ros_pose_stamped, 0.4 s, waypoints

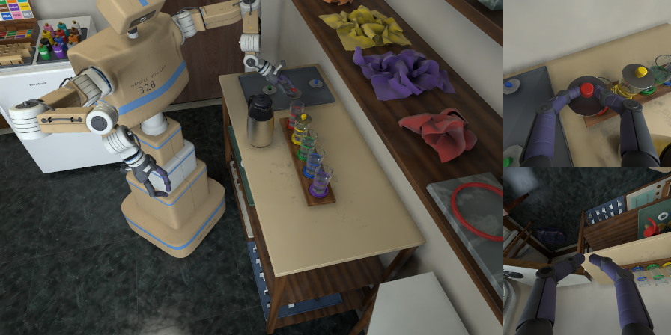R 465 -382 273, 41 14 -90, -33 94 0, 5, tips 0 -11 146, 0 10 147. L 526 387 205, 73 31 -61, 40 -92 0, 16, tips 0 16 146, 0 -16 146. Base. Camera 1044 -805 1205, -33 54 -77, 84 54 2
right_pose: {position: {x: 0.4646, y: -0.3817, z: 0.2732}, orientation: {x: -0.164, y: 0.961, z: 0.036, w: 0.220}}
right_gripper: {position: 0.0053}
right_thumb: {thumb_x: 0.0000, thumb_y: -0.0115, thumb_z: 0.1460}
right_index: {index_x: 0.0000, index_y: 0.0104, index_z: 0.1469}
left_pose: {position: {x: 0.5256, y: 0.3870, z: 0.2053}, orientation: {x: -0.878, y: -0.181, z: -0.434, w: 0.088}}
left_gripper: {position: 0.0157}
left_thumb: {thumb_x: 0.0000, thumb_y: 0.0160, thumb_z: 0.1457}
left_index: {index_x: 0.0000, index_y: -0.0163, index_z: 0.1463}
base: {forward: 0.0000, left: 0.0000, turn_left: 0.000}

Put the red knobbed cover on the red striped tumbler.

right_pose: {position: {x: 0.4645, y: -0.3817, z: 0.2733}, orientation: {x: -0.164, y: 0.961, z: 0.036, w: 0.220}}
right_gripper: {position: 0.0047}
left_pose: {position: {x: 0.5468, y: 0.3752, z: 0.2072}, orientation: {x: -0.878, y: -0.181, z: -0.434, w: 0.088}}
left_gripper: {position: 0.0008}
left_thumb: {thumb_x: 0.0000, thumb_y: 0.0040, thumb_z: 0.1403}
left_index: {index_x: 0.0000, index_y: 0.0034, index_z: 0.1384}
